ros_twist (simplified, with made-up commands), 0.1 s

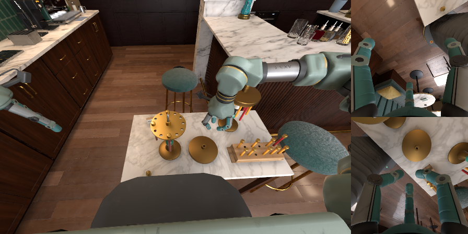R 418 -182 323, 1 0 -100, 32 -95 0, 29, tips 0 -23 147, 20 12 147, -20 11 147. L 334 400 460, 0 0 -100, 0 -100 0, 142, tips 0 82 147, 71 -41 147, -71 -41 147. Base. Camera 103 -3 759, 64 -4 -76, -6 -100 0

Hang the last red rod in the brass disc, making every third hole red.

right_twist: {linear: {x: 0.011, y: -0.233, z: -0.066}, angular: {x: 0.00, y: 0.00, z: 0.00}}
right_gripper: {position: 0.029}
right_thumb: {thumb_x: 0.000, thumb_y: 0.000, thumb_z: 0.000}
right_index: {index_x: 0.000, index_y: 0.000, index_z: 0.000}
right_middle: {middle_x: 0.000, middle_y: 0.000, middle_z: 0.000}
left_twist: {linear: {x: 0.000, y: 0.000, z: 0.000}, angular: {x: 0.00, y: 0.00, z: 0.00}}
left_gripper: {position: 0.142}
left_thumb: {thumb_x: 0.000, thumb_y: 0.000, thumb_z: 0.000}
left_index: {index_x: 0.000, index_y: 0.000, index_z: 0.000}
left_middle: {middle_x: 0.000, middle_y: 0.000, middle_z: 0.000}
cmd_vel: {linear: {x: 0.000, y: 0.000}, angular: {z: 0.00}}
